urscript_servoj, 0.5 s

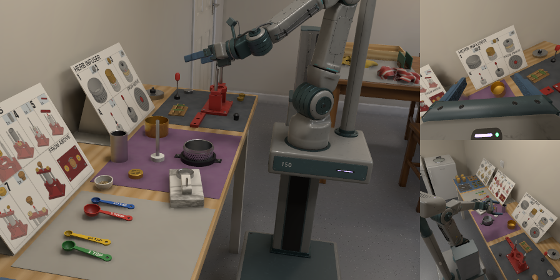R joints 53 -17 -1 140 -94 43 -49, 160 -399 289, -18 -92 -36, -93 28 -24, 110. Torso joints 465. Base. Camera 1668 -102 651, -91 -14 -39, -17 98 4
servoj([0.9310, -0.2913, -0.0128, 2.4380, -1.6379, 0.7578, -0.8565])
rq_move(0)
set_torso([0.465])
set_base([0.000, 0.000, 0.0000])

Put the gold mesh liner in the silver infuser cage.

servoj([0.9909, 0.0203, -0.1607, 2.3239, -1.6230, 0.4940, -0.9751])
set_base([0.000, 0.000, -0.0002])
